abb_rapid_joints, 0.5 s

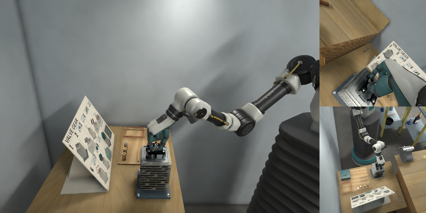R joints 37 14 83 4 -83 11, 605 -358 217, 0 -1 -100, 96 -26 1, 8, tips 13 31 124, 18 62 126, 7 45 66, -10 41 59, -22 41 53. Torso joints 401. Base. Camera 975 153 698, -53 -73 -43, -83 55 8
MoveAbsJ [36.8,14.2,82.8,4.5,-82.6,11.3], vmax, fine, tool0;
g_MoveTo 7.5;
Set_thumb [13.3,30.8,124.3];
Set_index [18.1,61.8,125.7];
Set_middle [6.5,44.8,65.9];
Set_ring [-10.3,40.9,58.7];
Set_little [-22.3,41.2,52.8];
Set_torso [400.9];
Set_base [0.0,0.0,0.0];

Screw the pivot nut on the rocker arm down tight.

MoveAbsJ [36.9,14.3,82.6,4.6,-82.5,11.3], vmax, fine, tool0;
g_MoveTo 0.0;
Set_thumb [11.3,45.6,122.9];
Set_index [22.8,47.2,122.9];
Set_middle [6.5,44.8,69.0];
Set_ring [-10.3,40.9,61.2];
Set_little [-21.3,41.2,53.8];
Set_base [0.1,0.0,0.0];
